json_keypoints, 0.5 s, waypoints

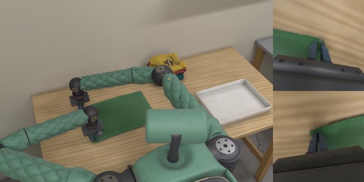R 848 221 16, 0 0 -100, 6 -100 0, 6. L 601 205 16, 0 0 -100, -7 100 0, 12. Base. Camera -486 340 1389, 69 -25 -68, -35 -94 -1
{"right": {"points": [847.9, 221.5, 135.9, 847.3, 234.5, 15.9, 849.0, 208.3, 16.0]}, "left": {"points": [600.5, 204.5, 135.8, 599.5, 220.7, 15.9, 601.7, 188.3, 15.8]}, "base": [0.0, 0.0, 0.000]}

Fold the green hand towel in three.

{"right": {"points": [848.4, 217.3, 133.0, 847.7, 229.3, 13.0, 849.3, 204.3, 13.1]}, "left": {"points": [600.7, 199.3, 133.3, 599.8, 211.4, 13.3, 601.4, 186.9, 13.3]}, "base": [0.0, 0.1, 0.000]}
